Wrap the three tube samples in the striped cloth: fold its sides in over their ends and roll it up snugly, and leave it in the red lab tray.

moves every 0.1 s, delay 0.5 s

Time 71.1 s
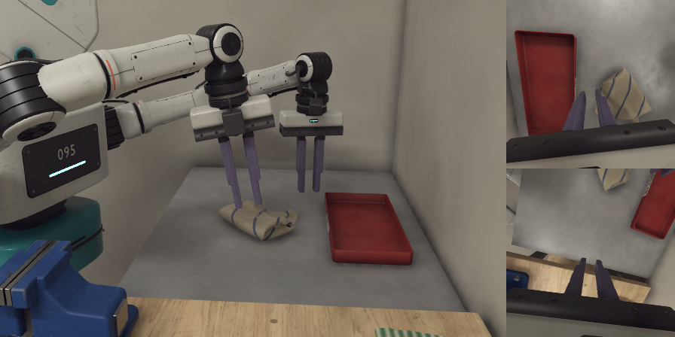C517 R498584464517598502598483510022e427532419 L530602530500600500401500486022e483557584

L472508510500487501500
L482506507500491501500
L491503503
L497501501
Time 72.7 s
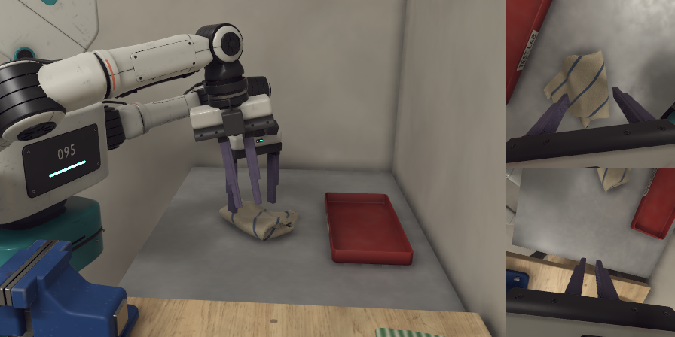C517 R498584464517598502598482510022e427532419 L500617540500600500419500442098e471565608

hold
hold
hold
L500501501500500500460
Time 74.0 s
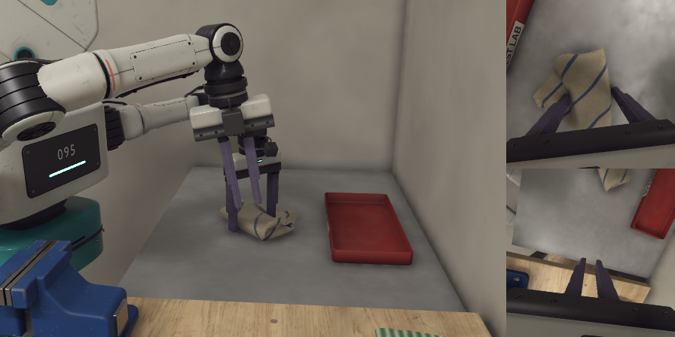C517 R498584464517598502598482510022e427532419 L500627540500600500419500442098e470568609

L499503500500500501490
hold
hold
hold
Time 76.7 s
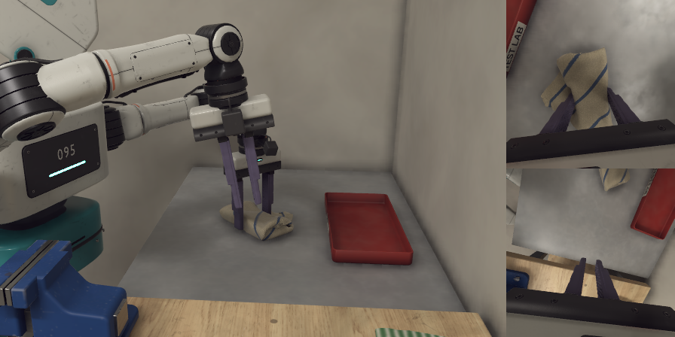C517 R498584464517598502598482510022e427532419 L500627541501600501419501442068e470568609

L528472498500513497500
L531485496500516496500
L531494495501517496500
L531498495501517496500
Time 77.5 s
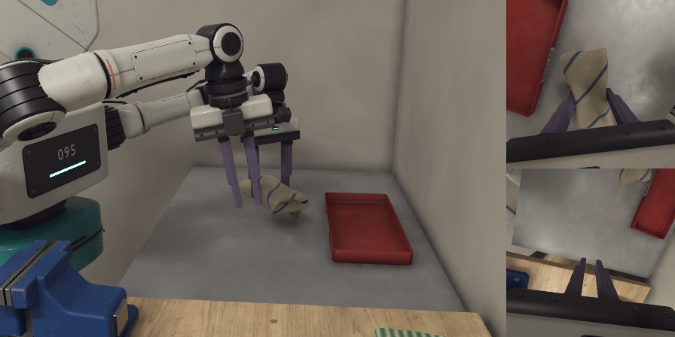C517 R498584464517598502598483510022e427532419 L512608541503600500410503458067e474562603

L541498494501515496500
L544498494501512497500
L544500495500508498500
L543503495
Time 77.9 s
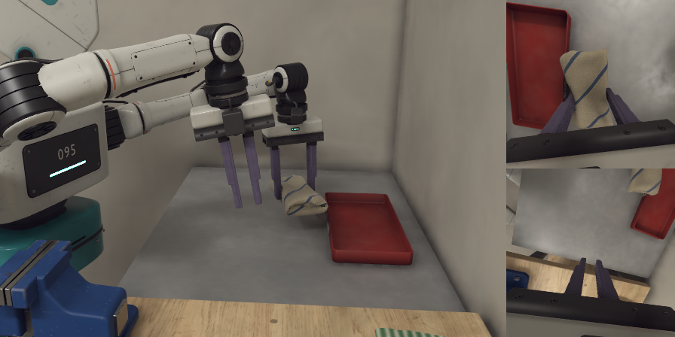C517 R498584464517598502598482510022e427532419 L526608538507600501402507483067e478561596

L539507496
L529514497
L520520499
L513521500
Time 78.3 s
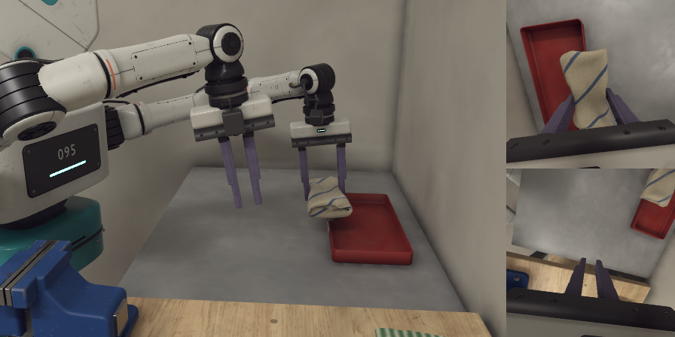C517 R498584464517598502598482510022e427532419 L544608536511599500401511505067e483560586

L509519500
L505516499
L503513499
L501507500
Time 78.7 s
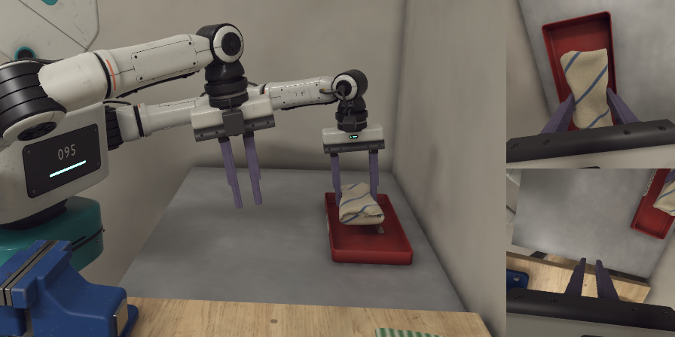C517 R498584464517598502598482510022e427532419 L560612534511599499401511508067e488561570

L501505500
hold
hold
L500499500500500500500
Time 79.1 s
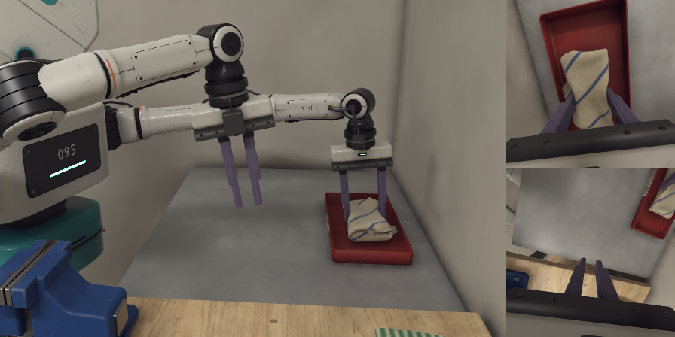C517 R498584464517598502598483510022e427532419 L565622534512599499401512507067e489565566

hold
hold
hold
L500498500500500500500
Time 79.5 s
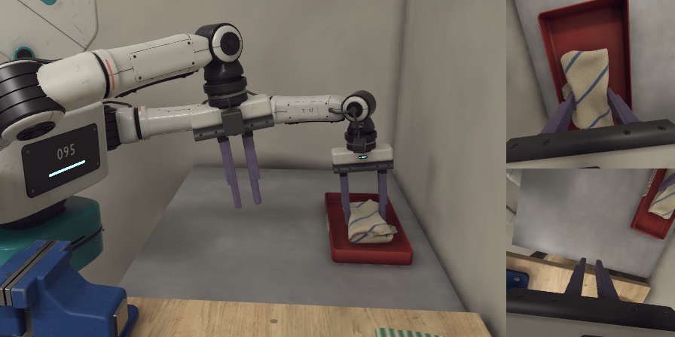C517 R498584464518598502598482510022e427532419 L565622534511599499401512508067e489565565

hold
hold
hold
L500498500500500500521
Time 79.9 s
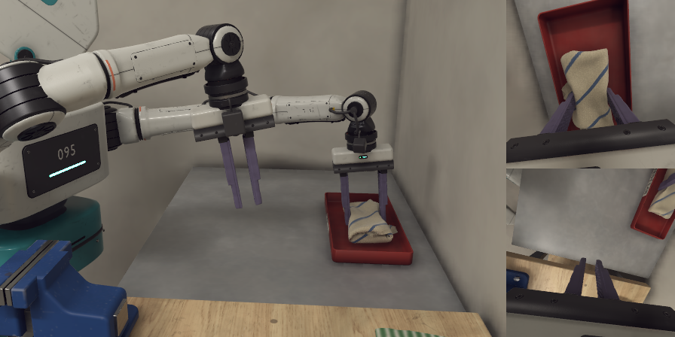C517 R498584464517598502598483510022e427532419 L565622534511599499401511508067e489565565

L500500500
hold
hold
hold
hold
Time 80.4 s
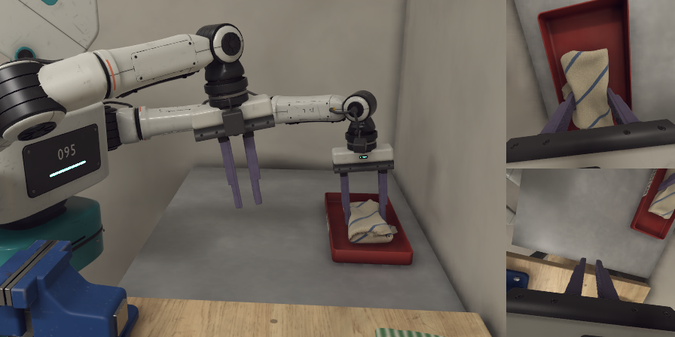C517 R498584464517598502598483510022e427532419 L565622534511599499401511508067e489565564

hold
L500497501500500499500
L501490500
L499478500500500499500
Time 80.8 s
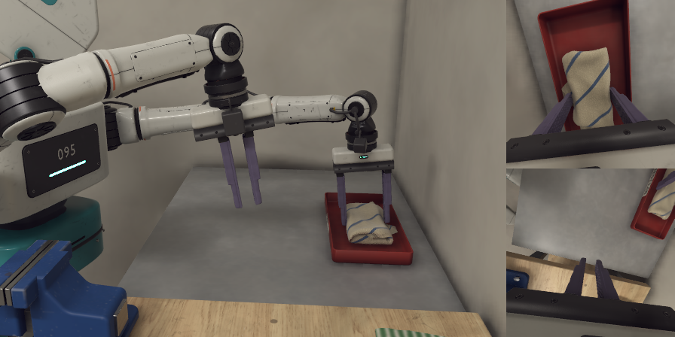C517 R498584464517598502598482510022e427532419 L565622534511599499401511508088e489565564

L496465500
L487465502
L474476503
L465485505
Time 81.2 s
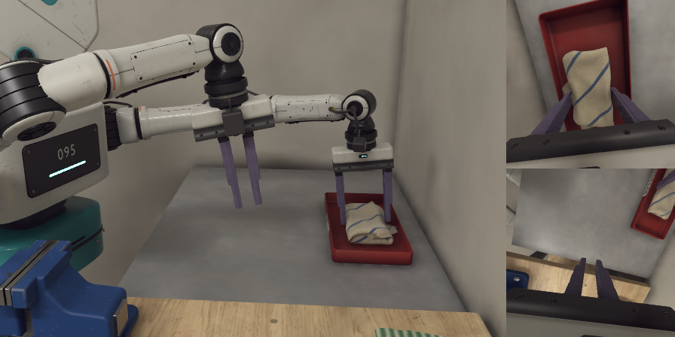C517 R498584464517598502598483510022e427532419 L565621534512599499401512508088e489565565

L457487506
L451487506500500501500
L451488507
L455490506
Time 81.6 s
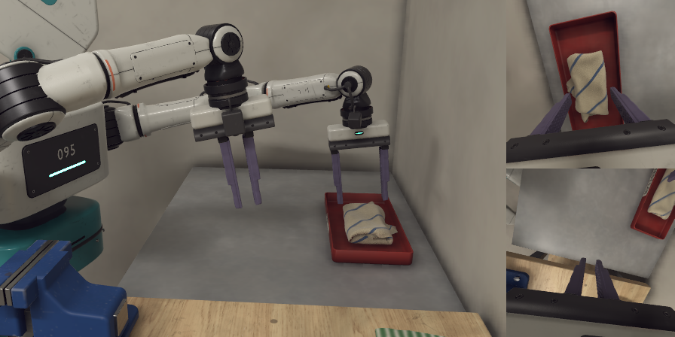C517 R498584464517598502598483510022e427532419 L561608534513599499401513508088e488559567

L465492504
L476495503
L487498502
hold
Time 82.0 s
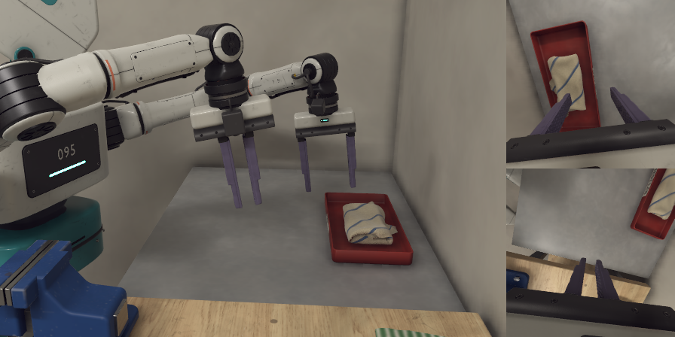C517 R498584464517598502598483510022e427532419 L542602537514599499401514508088e483559586

hold
hold
hold
hold
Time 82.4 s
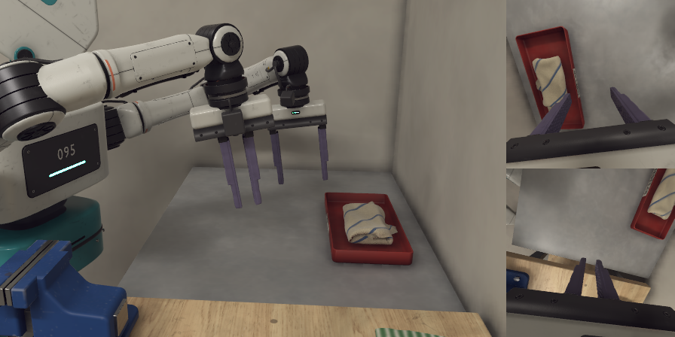C517 R498584464517598502598483510022e427532419 L528599539513599499401513508088e478559596

hold
hold
hold
hold
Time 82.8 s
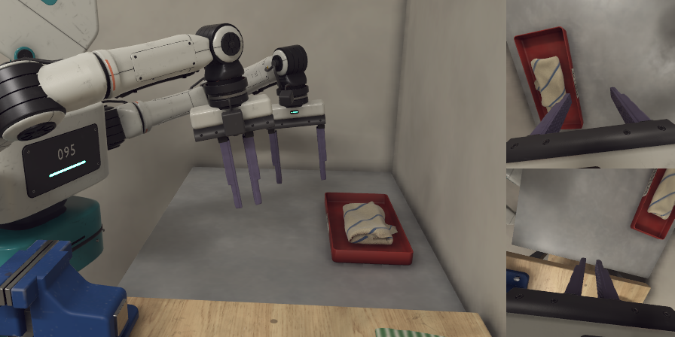C517 R498584464517598502598482510022e427532419 L528599539512599499401512508088e478559596

hold
hold
hold
hold
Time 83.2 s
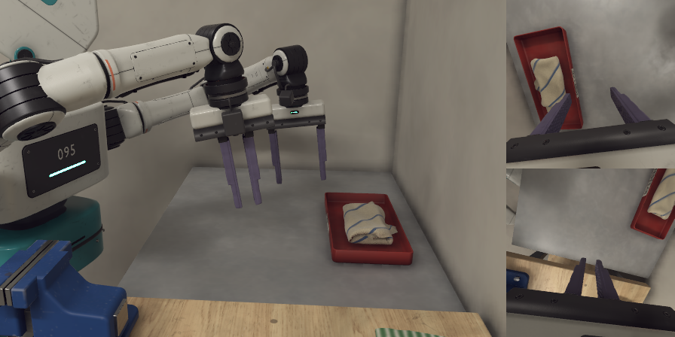C517 R498584464517598502598482510022e427532419 L528599539512599499401512508088e478559596

hold
hold
hold
hold
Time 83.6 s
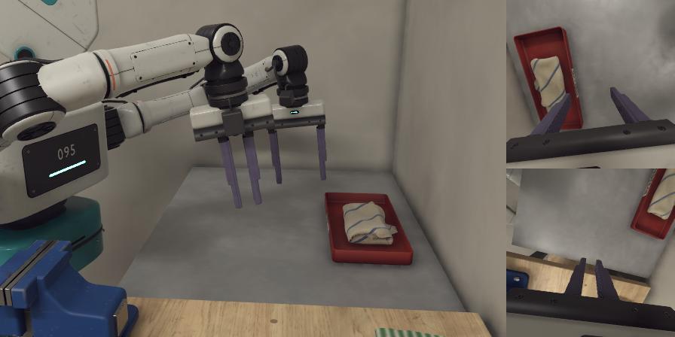C517 R498584464517598502598482510022e427532419 L528599539512599499401512508088e478559596

done
